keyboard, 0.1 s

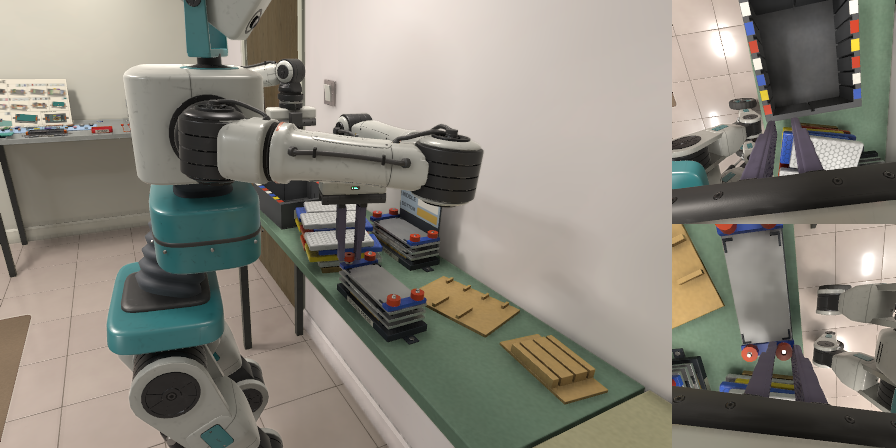R 38 407 851, -1 100 0, -98 -1 -20, 23. L -118 323 1229, 0 100 0, 90 0 44, 23. Base. Camera 500, 1 37 93, 100 -2 0

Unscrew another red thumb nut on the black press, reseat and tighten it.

R> f2 e2 x6
